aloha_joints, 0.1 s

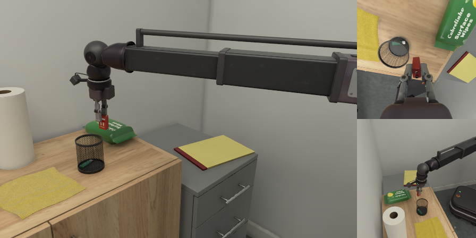R joints -70 226 226 -6 -86 3, 396 882 276, 13 3 -99, 91 -40 11, 17. Torso joints 650. Camera -459 676 601, 93 -4 -36, -3 -100 3
[-1.220, 0.226, 0.226, -0.112, -1.497, 0.058, 0.24, 0.650]

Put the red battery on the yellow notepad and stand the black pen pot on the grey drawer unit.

[-1.166, 0.213, 0.213, -0.132, -1.419, 0.049, 0.14, 0.650]
